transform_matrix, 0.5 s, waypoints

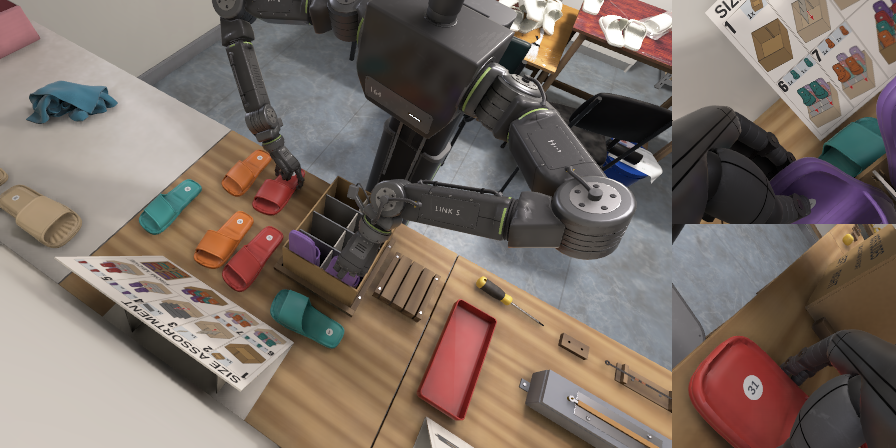R 288 -204 814, 17 4 -98, -19 98 0, 68, tips 13 1 104, 20 83 106, 5 82 105, -8 35 47, -18 35 43. L 468 152 999, -3 -7 -100, -99 -14 4, 7, tips 13 -27 105, 20 -48 105, 6 -47 105, -9 -36 47, -18 -35 43. Base. Camera 759 282 1690, -44 -26 -86, -65 75 11
right matrix: -0.966 -0.193 0.172 0.288 -0.189 0.981 0.036 -0.204 -0.176 0.003 -0.984 0.814; gripper: 0.068; thumb: 0.013 0.001 0.104; index: 0.020 0.083 0.106; middle: 0.005 0.082 0.105; ring: -0.008 0.035 0.047; little: -0.018 0.035 0.043
left matrix: 0.139 -0.990 -0.027 0.468 -0.988 -0.136 -0.069 0.152 0.064 0.036 -0.997 0.999; gripper: 0.007; thumb: 0.013 -0.027 0.105; index: 0.020 -0.048 0.105; middle: 0.006 -0.047 0.105; ring: -0.009 -0.036 0.047; little: -0.018 -0.035 0.043
base: 0.000 0.000 0.000

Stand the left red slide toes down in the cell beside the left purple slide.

right matrix: -0.979 -0.113 0.171 0.303 -0.104 0.993 0.060 -0.198 -0.176 0.041 -0.983 0.913; gripper: 0.054; thumb: 0.013 0.017 0.105; index: 0.020 0.079 0.107; middle: 0.005 0.070 0.105; little: -0.018 0.034 0.044
left matrix: 0.139 -0.990 -0.028 0.468 -0.988 -0.137 -0.069 0.152 0.064 0.037 -0.997 0.998; gripper: 0.013; thumb: 0.013 -0.024 0.105; index: 0.020 -0.051 0.106; middle: 0.006 -0.050 0.106; ring: -0.009 -0.035 0.047; little: -0.018 -0.034 0.043
